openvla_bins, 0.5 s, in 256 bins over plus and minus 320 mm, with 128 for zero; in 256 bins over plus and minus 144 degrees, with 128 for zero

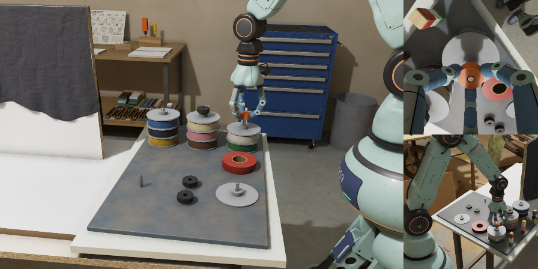R 129 -65 1077, -1 91 41, 20 40 -90, 29, tips 0 -22 146, 20 11 146, -19 11 146. Base. Camera 554, 2 -91 -41

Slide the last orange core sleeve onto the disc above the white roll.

128 132 130 128 128 128 25 128 128 128 128 128 128 128 128 128 128 128 128
